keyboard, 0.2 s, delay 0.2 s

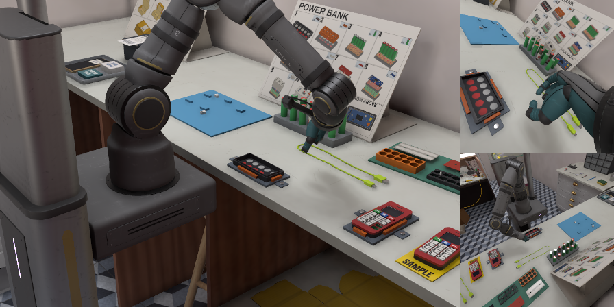R 167 568 1196, -32 94 14, 42 0 91, 7, tips 15 25 90, 15 54 92, 5 37 62. Base. Camera 640, 0 44 90, 100 0 0

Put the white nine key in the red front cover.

> a25 w40 q6 j1
